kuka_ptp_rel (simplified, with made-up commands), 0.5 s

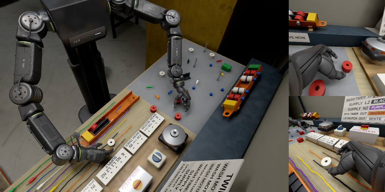R joints 54 35 -70 46 132 -57 -36, 582 -185 907, -35 61 -71, 86 50 1, 33, tips 12 8 105, 12 71 106, 5 36 62, -8 34 55, -18 33 50. L joints 62 53 -99 84 -3 -20 150, 616 255 905, 36 -61 -71, -86 -51 0, 33, tips 13 -8 104, 13 -71 105, 5 -36 62, -8 -34 56, -18 -33 50. Torso joints 826. Base. Camera 962 -238 1748, -50 35 -79, 57 82 1

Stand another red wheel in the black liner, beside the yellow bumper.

R: PTP_REL {A1 -0.62, A2 -0.83, A3 -3.13, A4 0.87, A5 1.91, A6 2.73, A7 -0.94}
R: GRIP(33.4)
L: PTP_REL {A1 -2.28, A2 -4.27, A3 1.66, A4 -4.50, A5 -1.45, A6 0.05, A7 0.72}
L: GRIP(33.0)
